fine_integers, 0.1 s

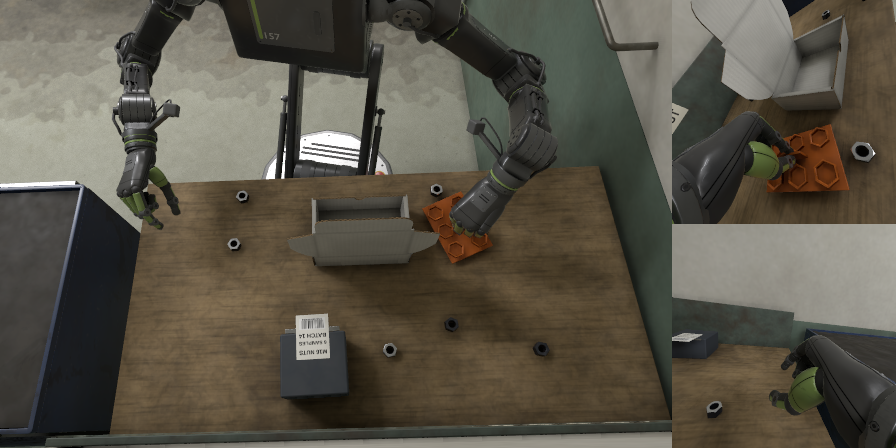R 475 -190 951, 51 52 -69, 85 -16 50, 22, tips 15 21 125, 15 72 125, 6 43 74, -10 40 66, -22 39 60. L 364 391 895, 0 1 -100, -80 60 0, 0, tips 17 -38 125, 20 -51 126, 6 -45 63, -10 -43 56, -22 -42 51. Base. Camera 771 244 1774, -38 -11 -92, -19 98 -4
47509,-19038,95100,-20450,-20205,-12302,2219,1514,2076,12464,1501,7244,12537,641,4345,7409,-986,4015,6593,-2159,3895,5961,36422,39118,89527,-14039,28075,100,0,1723,-3810,12455,2039,-5108,12584,619,-4479,6318,-1020,-4258,5592,-2196,-4184,5085,0,0,0

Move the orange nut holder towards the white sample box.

47488,-19040,95109,-20443,-20211,-12318,2216,1519,2028,12436,1522,7243,12500,659,4352,7475,-992,4029,6620,-2122,3898,5993,36388,39044,88235,-14094,28046,84,0,2129,-5419,11849,1956,-3568,11980,621,-4461,6338,-1033,-4282,5573,-2156,-4184,5075,0,0,0
